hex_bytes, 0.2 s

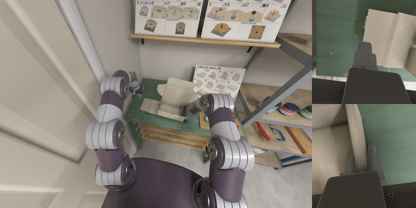R 249 715 535, 0 86 51, 96 14 -23, 13. L -127 589 608, 13 96 25, 97 -7 -23, 0. Base. Camera 737, 0 75 66, 100 0 0

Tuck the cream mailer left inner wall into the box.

8018197FC95B7EC8D1EE48027F27FB7D67F57F8FFF800800800
